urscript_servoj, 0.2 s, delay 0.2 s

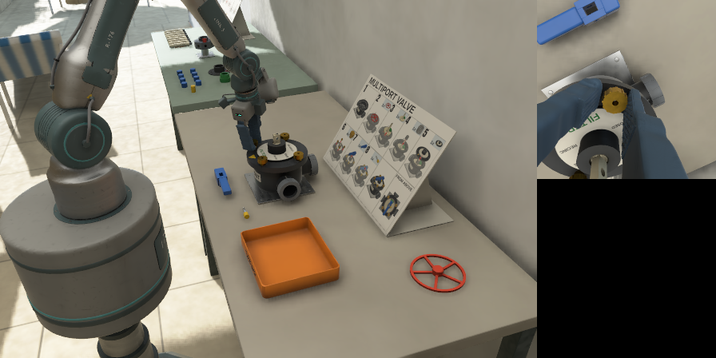R joints -31 28 121 9 23 59, 448 274 129, 10 13 -99, 57 81 17, 29. Torso joints 259. Base. Camera 311 -936 749, 12 84 -53, 98 -17 -5
servoj([-0.5484, 0.4881, 2.1034, 0.1587, 0.3927, 1.0218])
rq_move(172)
set_torso([0.259])
set_base([0.000, 0.000, 0.0000])

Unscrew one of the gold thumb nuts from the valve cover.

servoj([-0.5925, 0.4894, 2.1016, 0.1381, 0.4037, 1.0846])
set_base([0.000, 0.000, -0.0001])
